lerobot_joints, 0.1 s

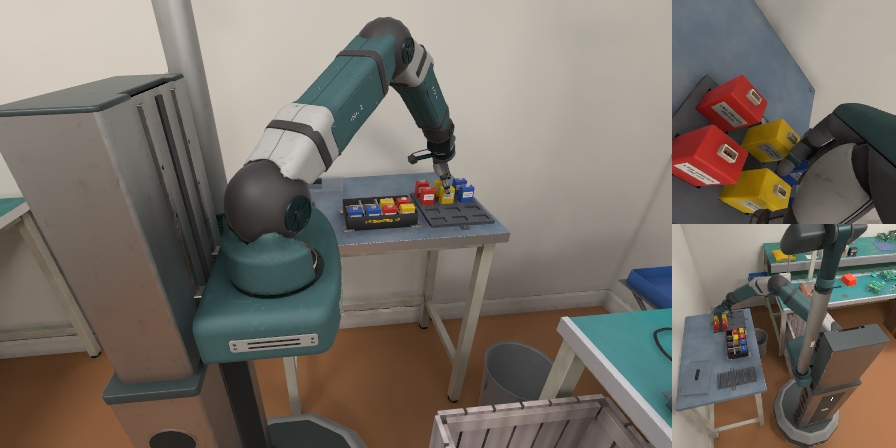R joints -49 55 75 12 -32, 532 534 57, 31 -14 -94, 28 96 -5, 23, tips 15 21 124, 15 73 125, 6 43 74. Torso joints 616. Base. Camera 121 -423 497, 6 87 -49, 100 -8 -3
{"j1.pos": -48.9, "j2.pos": 54.6, "j3.pos": 75.0, "j4.pos": 11.8, "j5.pos": -32.0, "grip.pos": 23, "thumb_x.pos": 15.3, "thumb_y.pos": 20.8, "thumb_z.pos": 124.0, "index_x.pos": 15.0, "index_y.pos": 73.2, "index_z.pos": 125.3, "middle_x.pos": 6.2, "middle_y.pos": 43.5, "middle_z.pos": 74.0, "t1.pos": 615.6, "forward.pos": 0.0, "left.pos": 0.0, "turn_left.pos": 0.0}

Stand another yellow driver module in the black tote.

{"j1.pos": -48.9, "j2.pos": 54.6, "j3.pos": 75.0, "j4.pos": 11.8, "j5.pos": -32.0, "grip.pos": 17, "thumb_x.pos": 15.3, "thumb_y.pos": 24.8, "thumb_z.pos": 124.0, "index_x.pos": 15.0, "index_y.pos": 68.2, "index_z.pos": 125.3, "middle_x.pos": 6.1, "middle_y.pos": 43.5, "middle_z.pos": 74.1, "t1.pos": 615.6, "forward.pos": 0.1, "left.pos": 0.0, "turn_left.pos": 0.0}
